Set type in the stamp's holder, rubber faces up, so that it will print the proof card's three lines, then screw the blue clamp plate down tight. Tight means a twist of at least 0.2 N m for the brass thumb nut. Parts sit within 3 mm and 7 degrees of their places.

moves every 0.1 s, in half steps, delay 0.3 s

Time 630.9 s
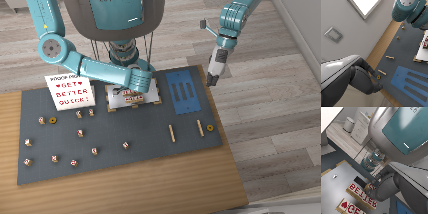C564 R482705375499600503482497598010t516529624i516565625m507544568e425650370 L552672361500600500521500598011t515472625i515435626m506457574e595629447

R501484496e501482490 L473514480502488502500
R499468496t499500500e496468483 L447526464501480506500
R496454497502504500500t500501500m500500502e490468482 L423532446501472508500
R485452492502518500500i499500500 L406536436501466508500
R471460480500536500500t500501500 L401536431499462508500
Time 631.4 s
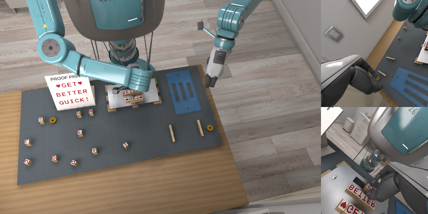C564 R482703375499600503482497598012t516528624i516565625m507544568e425648369 L549673359499600500517500599011t515472625i515435626m506457574e594631443

R454468467500556500500m499500502 L399538431499462510500
R441474459500572500500m499500502 L399538433497462510500
R434476454500580500500m500500502 L401538433497462510500e403540419
R432476454500582500500m500500502 L399538433495462509500e395532426
R432476454500582500500m500500502 L399538433495462509500e386528435
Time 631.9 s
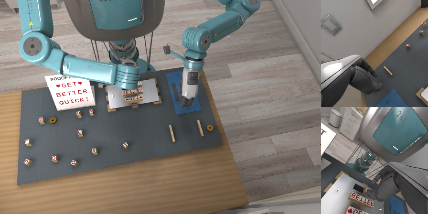C564 R477693371499600503506497600011t515529624i515565625m507543570e412644364 L526682343491600500487499599011t515471625i515435626m506457574e578645419

R432478454500582500500m500500502 L399538433495462509500e377522444
R432478454498584500500 L401538433493462509500e370514451
R434476454498584500500 L403540433493462507500e365502458
R434474452500582500500 L413540443493468507500e376486466
R432476452500582500500 L432538456493474505500e397472475
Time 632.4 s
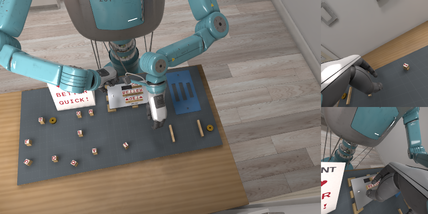C564 R459686358501600502572498569010t515529624i515565625m506543574e380643367 L499692325483598492454499589011t515471625i515435626m506457574e549653401

R432476454500582500500 L462528472495484503500e436474485
R434476456500582500500 L484518488e471486492
R436476454500582500500 L497508495498498500500e492496497
R434478452500582500500 L500504498
R434478454500580500500
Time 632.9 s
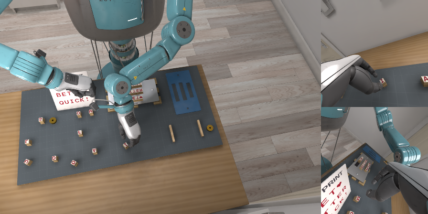C564 R441680346501600500600499501010t515529624i515565625m507543574e356636379 L479701312481597484433500574011t515471625i515435626m506457574e521649393

R440478457500576502500
R454482467500560502500
R471488478500540500500
R485494490500520500500
R494498497
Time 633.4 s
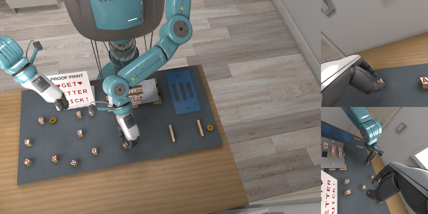C564 R424674334500600500575500434010t515529624i515565625m507543574e345629389 L478702311482597483432500574011t515471625i515435626m506457574e520649392

hold
hold
L497500495500502500500
L495502493e495490495
L495506495500502500500e497488495
L498510498e498492498
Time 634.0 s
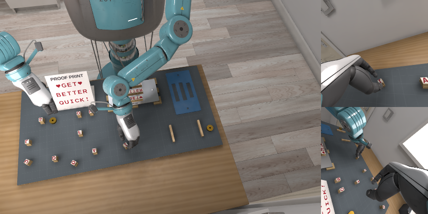C564 R420672331500600500562500421010t515529624i515565625m507543574e344629390 L478702311482597483432500574011t515471625i515435626m506457574e520649392

L498516500e498496500
L500518500e496498499
L500514500e498498500
L500508500e498496500
L500504500e500496500
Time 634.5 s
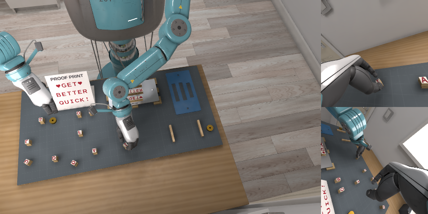C564 R420672331500600500562500421010t515529624i515565625m507543574e344629390 L478705310481597483433500575011t515471625i515435626m506457574e518647391

hold
hold
hold
Lt500494500i500506500
hold
